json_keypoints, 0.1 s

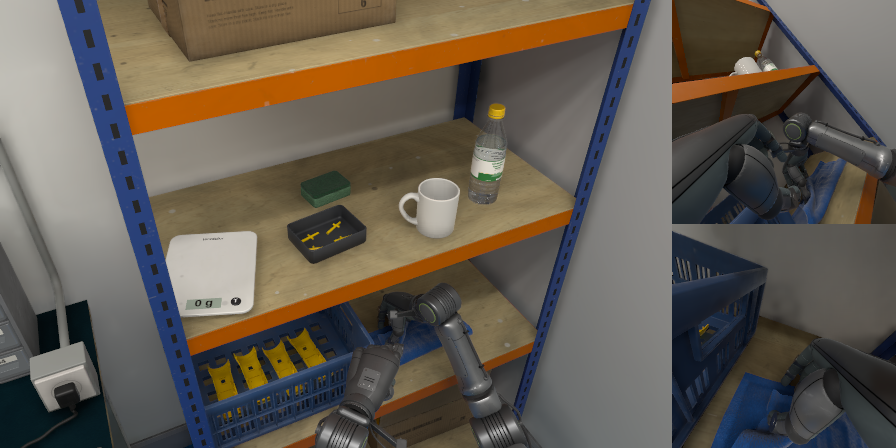R 832 -286 554, 8 25 -96, 98 -19 3, 25, tips 18 26 148, 18 86 149, 8 52 88, -11 48 78, -25 47 71. L 624 -179 713, 46 -54 -70, -45 54 -71, 25, tips 18 -26 148, 18 -86 149, 7 -52 89, -12 -48 79, -25 -46 70. Camera -6 252 1682, 71 -34 -62, -45 -89 -2
{"right": {"points": [822.2, -315.7, 669.9, 809.6, -281.4, 553.3, 854.2, -289.8, 554.9], "thumb": [18.0, 25.7, 147.6], "index": [18.0, 85.9, 149.4], "middle": [7.6, 51.9, 88.1], "ring": [-11.4, 47.7, 78.5], "little": [-25.3, 46.7, 70.7]}, "left": {"points": [569.1, -113.3, 796.7, 614.3, -166.4, 696.5, 634.6, -190.6, 728.6], "thumb": [17.9, -26.0, 147.8], "index": [18.1, -85.8, 149.2], "middle": [7.4, -52.0, 88.6], "ring": [-11.6, -47.9, 78.7], "little": [-25.1, -46.3, 70.5]}}

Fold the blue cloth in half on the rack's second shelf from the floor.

{"right": {"points": [822.0, -315.8, 663.0, 809.5, -281.4, 546.5, 853.7, -289.8, 548.0], "thumb": [18.1, 25.6, 147.6], "index": [17.6, 85.6, 149.5], "middle": [7.5, 51.9, 88.1], "ring": [-11.4, 47.7, 78.1], "little": [-25.0, 46.7, 70.9]}, "left": {"points": [569.0, -113.2, 796.9, 614.2, -166.4, 696.7, 634.5, -190.4, 728.7], "thumb": [17.8, -26.1, 147.8], "index": [17.5, -85.9, 149.7], "middle": [7.4, -52.2, 88.8], "ring": [-11.7, -47.9, 78.6], "little": [-24.7, -46.3, 70.7]}}
